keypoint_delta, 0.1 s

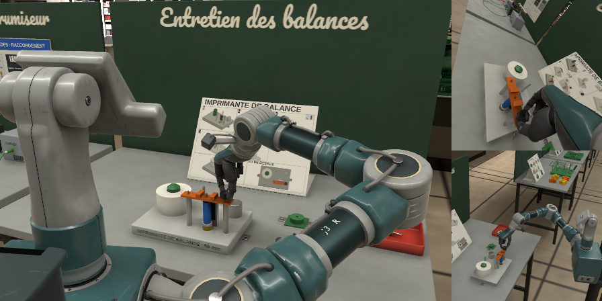R -1 426 908, -1 100 1, -45 -1 89, 13, tips 16 27 125, 15 66 125, 6 44 73, -10 41 65, -21 39 58. Base. Camera 572, 0 33 94, 100 0 0

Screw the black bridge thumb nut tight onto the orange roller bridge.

R500500500490501510508501489t500514496i502485496m500500497r500500497l501501497 B500500500
